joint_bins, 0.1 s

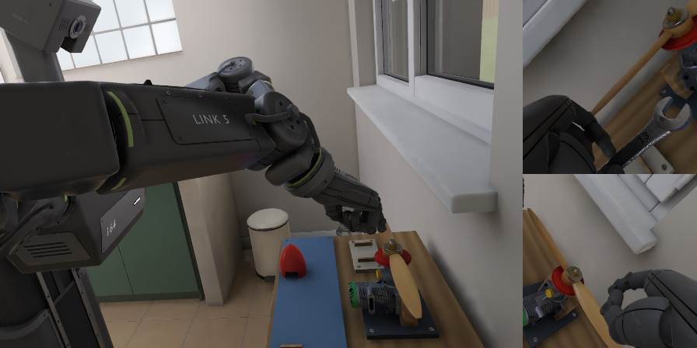R joints 127 53 -125 119 78 -50 55, 515 -171 194, 1 2 -100, 96 29 2, 0, tips 27 65 79, 24 92 102, 4 34 54, -8 32 49, -18 31 46. L joints 111 31 -121 109 60 -53 82, 543 67 108, 1 -1 -100, -98 19 -1, 4, tips 15 -25 91, 16 -47 92, 5 -37 54, -9 -35 49, -18 -34 44. Torso joints 684. Base. Camera 450 -599 448, -9 94 -31, 99 5 -15

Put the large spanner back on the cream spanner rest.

128 128 128 128 129 127 129 0 128 128 128 128 128 128 128 128 128 128 128 128 128 128 128 120 128 126 125 119 128 133 0 128 128 128 128 128 128 128 128 128 128 128 128 128 128 128 128 128 128 128
